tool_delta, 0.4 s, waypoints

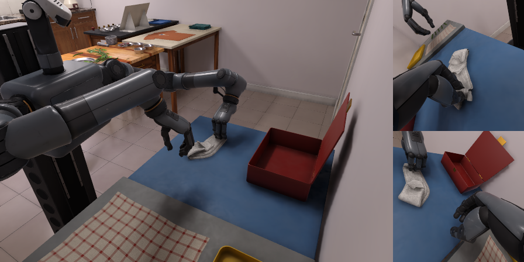R -70 452 639, -10 99 0, 99 10 -3, 21, tips 17 28 123, 25 65 125, 6 65 124, -14 65 121. L 83 570 886, -2 100 -6, 50 6 87, 0, tips 16 -35 124, 24 -51 125, 6 -51 125, -13 -48 121. Base. Camera 589, -1 53 85, 100 2 0

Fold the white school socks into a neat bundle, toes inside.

R500501500500500500501t500500500i500501500r500500500 L503492489491500506500t504468486i499518492m500509495r500500500 B500500500
